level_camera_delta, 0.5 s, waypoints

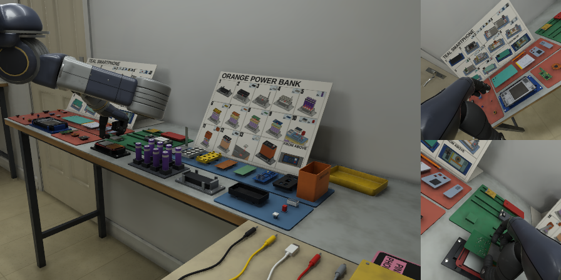R -326 343 1128, -6 100 6, 64 -1 77, 15, tips 17 26 107, 17 66 108, 6 45 63, -10 43 56, -22 42 51. L -774 149 1336, 0 100 0, -64 0 -76, 96, tips 15 12 123, 21 -106 124, 4 -106 125, -13 -107 122, -28 -104 102. Base. Camera 385, 1 29 96, 100 -3 0

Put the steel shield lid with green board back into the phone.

R492511477499500500485t500507497i501493497m500500500r499501500l500500500 L500500500500500500500 B500500500
